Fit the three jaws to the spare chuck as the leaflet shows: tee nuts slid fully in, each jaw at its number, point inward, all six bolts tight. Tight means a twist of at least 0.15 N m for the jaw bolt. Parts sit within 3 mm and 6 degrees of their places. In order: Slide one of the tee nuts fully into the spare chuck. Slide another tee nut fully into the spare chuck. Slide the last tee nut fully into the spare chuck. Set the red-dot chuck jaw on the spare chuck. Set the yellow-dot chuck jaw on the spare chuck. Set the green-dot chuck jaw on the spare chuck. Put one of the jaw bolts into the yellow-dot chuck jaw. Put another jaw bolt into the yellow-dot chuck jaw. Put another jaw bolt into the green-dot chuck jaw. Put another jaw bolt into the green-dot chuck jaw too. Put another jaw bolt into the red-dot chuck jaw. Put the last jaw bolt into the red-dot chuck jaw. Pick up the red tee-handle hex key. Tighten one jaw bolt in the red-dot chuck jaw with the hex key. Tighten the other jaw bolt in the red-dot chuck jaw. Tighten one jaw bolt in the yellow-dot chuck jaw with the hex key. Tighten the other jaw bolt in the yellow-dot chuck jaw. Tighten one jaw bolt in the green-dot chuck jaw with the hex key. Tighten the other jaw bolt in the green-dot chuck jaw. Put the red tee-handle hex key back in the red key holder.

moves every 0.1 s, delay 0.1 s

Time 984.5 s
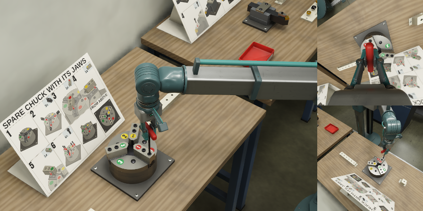C546 R489793502500600500404500470013e514739504

R500501500500577500500
R500501500500577500500
R500501500500577500500
R500501500500577500500
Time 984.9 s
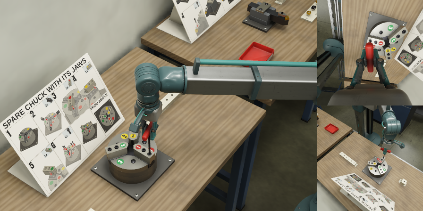C546 R489793502500600500417500556013e514739505

R500501500500572500500
R499501500500551500500
R499501500500528500500
hold
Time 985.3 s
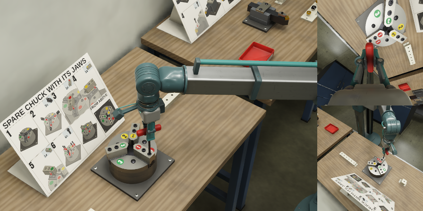C546 R489793502500600500469500595013e514740505

hold
R500501500
hold
R500499500
R500494500
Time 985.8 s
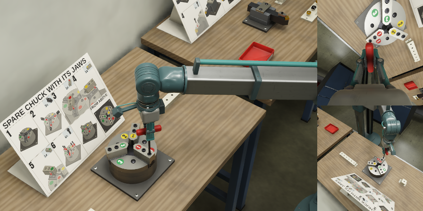C546 R489793502500600500472500596013e514740505

R500492500501486500500
R500493500500463500500
R500497500500441500500
R499500500500429500500
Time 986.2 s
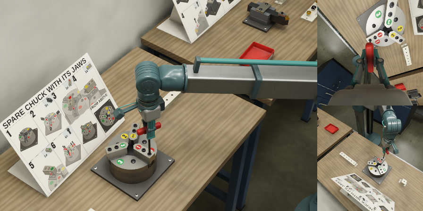C546 R489791502500600500441500581013e514738504

R500500500500425500500
R500500500500424500500
R500500500500424500500
R500500500500424500500
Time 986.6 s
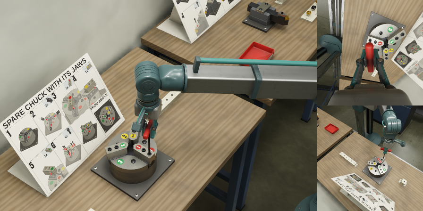C546 R489792502500600500400500506013e514738504

R500500500500424500500
R500500500500423500500
R500500500500423500500
R500500500500423500500
